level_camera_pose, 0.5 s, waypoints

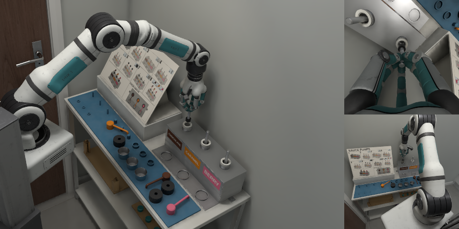R 173 1087 1356, 0 100 0, -29 0 96, 6, tips 0 -11 145, 11 -3 146, 7 9 146, -7 9 145, -10 -3 146. Base. Camera 1330, 6 64 77, 100 -9 0
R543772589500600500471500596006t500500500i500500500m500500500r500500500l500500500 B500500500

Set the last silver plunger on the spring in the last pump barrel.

R543779589500600500471500596000t500512493i480506486m489482487r511486489l521506486
